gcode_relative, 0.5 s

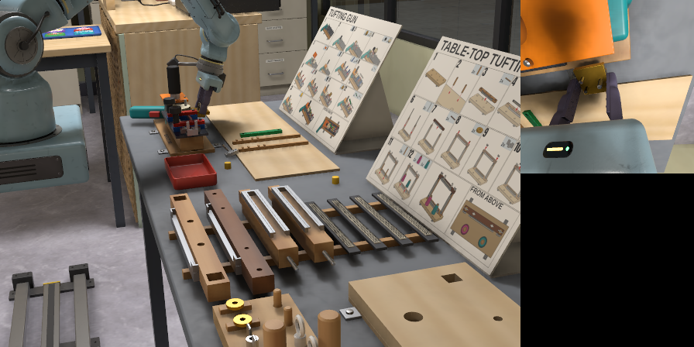R 480 357 794, -33 1 -94, -3 100 2, 39. Base. Camera 177 -1373 1218, 24 91 -33, 96 -27 -4

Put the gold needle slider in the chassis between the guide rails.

G91 G1 X-12.6 Y-31.5 Z116.1 A0.0 B-1.7 C-0.7 S29.5
